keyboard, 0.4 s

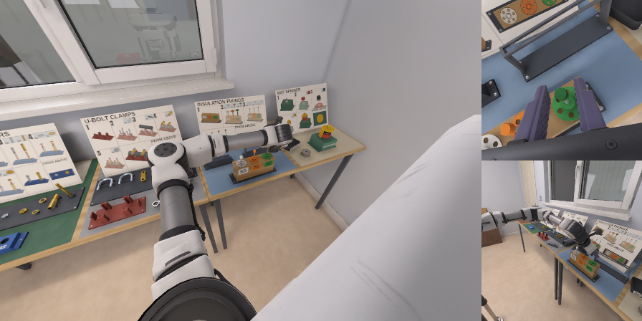R 132 473 612, -3 73 68, 100 1 4, 28. Base. Camera 641, 0 68 73, 100 0 0

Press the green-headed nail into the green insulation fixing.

> r37 s8 z42
